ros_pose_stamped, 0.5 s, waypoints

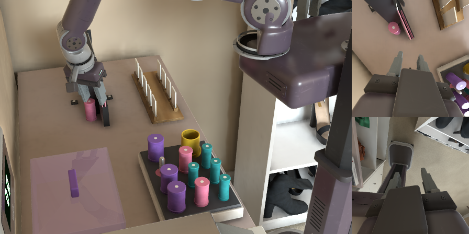R 259 -114 1076, -1 0 -100, 34 -94 0, 56. L 356 512 912, 19 -23 -96, -72 -69 2, 40. Base. Camera -773 819 1616, 75 -37 -56, -44 -90 0
right_pose: {position: {x: 0.2587, y: -0.1137, z: 1.0762}, orientation: {x: 0.985, y: 0.174, z: -0.005, w: 0.000}}
right_gripper: {position: 0.0562}
left_pose: {position: {x: 0.3562, y: 0.5118, z: 0.9123}, orientation: {x: 0.909, y: -0.388, z: 0.133, w: 0.068}}
left_gripper: {position: 0.0405}
base: {forward: 0.0000, left: 0.0000, turn_left: 0.000}

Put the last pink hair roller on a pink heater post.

right_pose: {position: {x: 0.2587, y: -0.1136, z: 1.0761}, orientation: {x: 0.985, y: 0.174, z: -0.006, w: 0.001}}
left_pose: {position: {x: 0.4325, y: 0.5323, z: 0.8876}, orientation: {x: 0.886, y: -0.417, z: 0.184, w: 0.092}}
base: {forward: 0.0000, left: 0.0001, turn_left: -0.001}
